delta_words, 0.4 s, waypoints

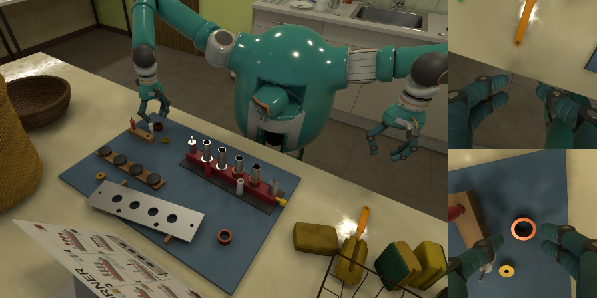R -238 617 848, 2 100 0, 66 -1 75, 43, tips 0 -31 145, 12 30 146, -12 30 146. L 438 493 541, 0 100 0, -96 0 28, 32, tips 0 25 145, 12 -24 147, -12 -24 147. Base. Camera 683, 2 67 74, 100 -2 0

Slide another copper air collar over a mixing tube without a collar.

R right 1 down 35 away 1 cw 1 tipleft 1 open 2t500499500i500501500m500501500 L right 0 open 1t500500500i500500500m500500500 B500500500
